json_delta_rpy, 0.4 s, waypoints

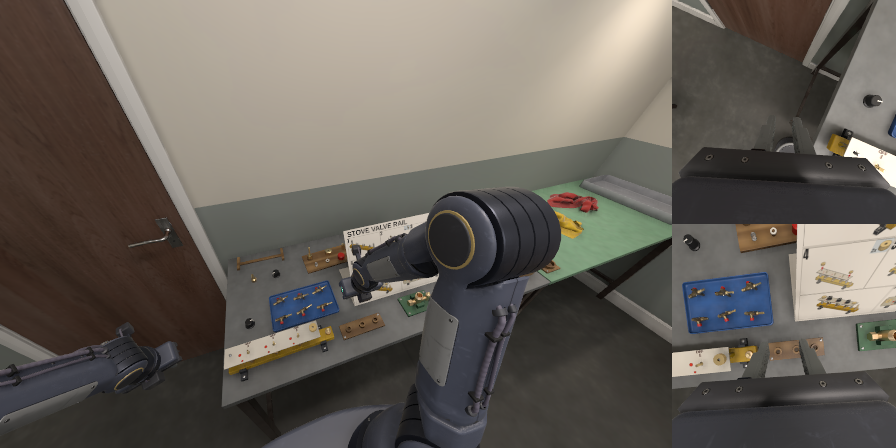R 427 -228 180, 36 -2 -93, -5 -100 0, 42. L 418 317 132, 34 11 -93, 30 -95 0, 24. Base. Head -20 39. Camera 53 -29 798, 73 -27 -62, -34 -94 0

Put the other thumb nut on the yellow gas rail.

{"right": {"position": {"x": -1.9, "y": -151.1, "z": -16.4}, "rotation": {"roll": -2.2, "pitch": 0.2, "yaw": -13.8}}, "left": {"position": {"x": 15.2, "y": 97.6, "z": -0.4}, "rotation": {"roll": 0.5, "pitch": -1.5, "yaw": 11.6}}, "base": {"forward": 0.0, "left": -0.1, "turn_left": 0.0}, "head": {"pan": 0.1, "tilt": 0.0}}
